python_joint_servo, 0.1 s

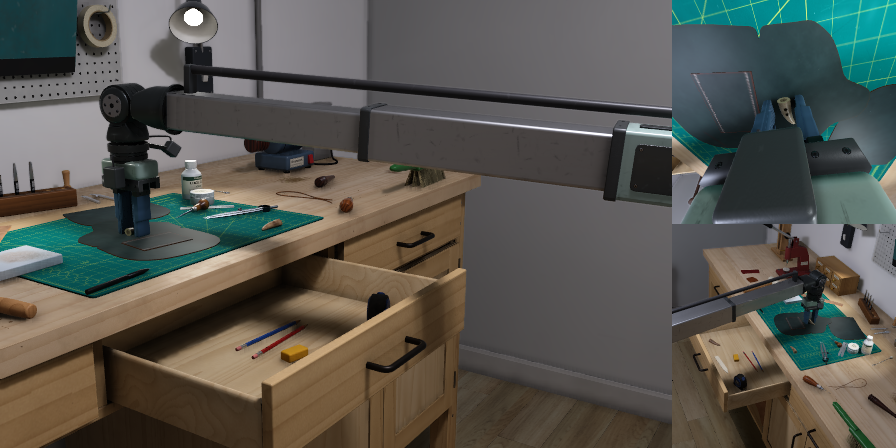R joints 60 93 326 323 0 -93 -78, 624 -992 156, 0 0 -100, 32 -95 0, 31. Camera 1133 277 497, -58 -77 -25, -80 60 0
arm.servo_j([1.046, 1.629, 0.326, 0.323, 0.002, -1.631, -1.367])
arm.gripper.move(0.031)

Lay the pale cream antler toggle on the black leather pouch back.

arm.servo_j([1.046, 1.639, 0.326, 0.322, 0.002, -1.641, -1.366])
